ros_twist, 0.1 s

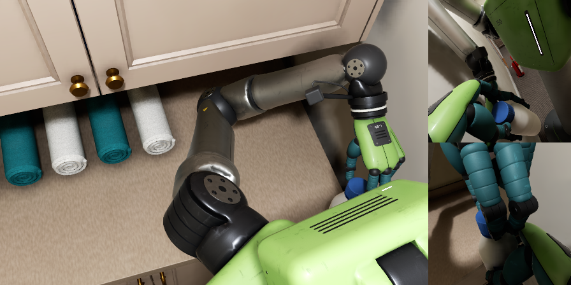R 296 81 1036, -31 55 -78, 95 24 -21, 63, tips 16 12 125, 22 88 125, 4 90 126, -12 87 122, -27 86 109. L 320 97 1133, -18 -16 -97, 41 88 -22, 40, tips 15 -21 124, 24 -77 126, 5 -75 125, -10 -40 62, -21 -39 57. Camera -136 51 1894, 37 34 -86, 71 -71 3

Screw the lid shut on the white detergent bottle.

right_twist: {linear: {x: 0.000, y: 0.000, z: 0.000}, angular: {x: 0.00, y: 0.00, z: 0.00}}
right_gripper: {position: 0.048}
right_thumb: {thumb_x: 0.000, thumb_y: 0.000, thumb_z: 0.000}
right_index: {index_x: 0.000, index_y: 0.000, index_z: 0.000}
right_middle: {middle_x: 0.000, middle_y: 0.000, middle_z: 0.000}
right_ring: {ring_x: 0.000, ring_y: 0.000, ring_z: 0.000}
right_little: {little_x: 0.000, little_y: 0.000, little_z: 0.000}
left_twist: {linear: {x: 0.000, y: 0.000, z: 0.000}, angular: {x: 0.29, y: 0.27, z: 1.66}}
left_gripper: {position: 0.054}
left_thumb: {thumb_x: 0.000, thumb_y: 0.000, thumb_z: 0.000}
left_index: {index_x: 0.000, index_y: 0.010, index_z: 0.000}
left_middle: {middle_x: 0.006, middle_y: -0.010, middle_z: 0.000}
left_ring: {ring_x: 0.000, ring_y: 0.000, ring_z: 0.000}
left_little: {little_x: 0.000, little_y: 0.000, little_z: 0.000}
